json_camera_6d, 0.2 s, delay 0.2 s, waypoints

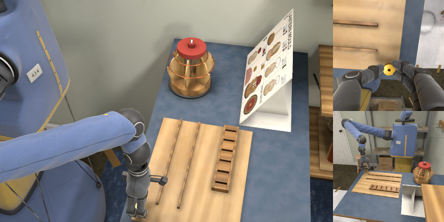R -80 296 1534, 1 70 72, -22 70 -68, 20, tips 0 -23 177, 15 17 178, -15 22 178. Base. Camera 1353, -1 -70 -71
{"arm": {"position": [-0.080, 0.296, 1.534], "rotation": [0.976, 0.150, -0.158, -0.218, 0.703, -0.677], "gripper": 0.020, "thumb": [0.000, -0.023, 0.177], "index": [0.015, 0.017, 0.178], "middle": [-0.015, 0.022, 0.178]}, "base": [0.000, 0.000, 0.000]}

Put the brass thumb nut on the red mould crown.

{"arm": {"position": [-0.063, 0.209, 1.542], "rotation": [0.994, 0.074, -0.075, -0.105, 0.711, -0.695], "gripper": 0.005, "thumb": [0.000, -0.012, 0.173], "index": [0.015, 0.010, 0.175], "middle": [-0.015, 0.013, 0.175]}, "base": [0.000, 0.000, -0.001]}
